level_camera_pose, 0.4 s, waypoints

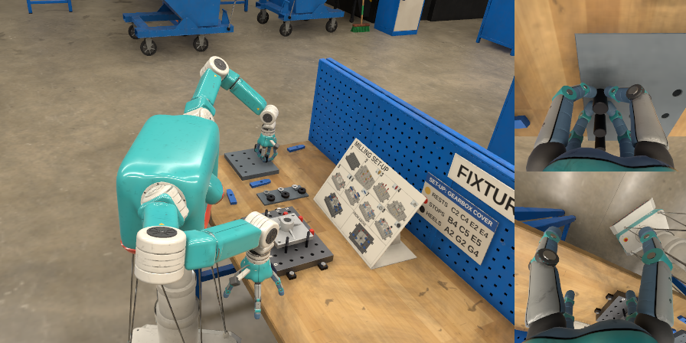R 49 913 865, -1 100 0, -12 0 99, 126, tips 0 -73 123, 72 0 123, 0 72 123, -72 0 123. L 104 1040 1789, 0 100 0, -35 0 -94, 19, tips 0 17 121, 16 0 121, 0 -16 121, -16 0 121. Base. Camera 1079, 3 53 85, 100 -6 0
R512728466499600500488500599126t500500500i500500500m500500500r500500500 L526760697500600500465500406019t500500500i500500500m500500500r500500500 B500500500

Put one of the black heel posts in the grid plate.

Lt500498502i499500502m500499502r500500502
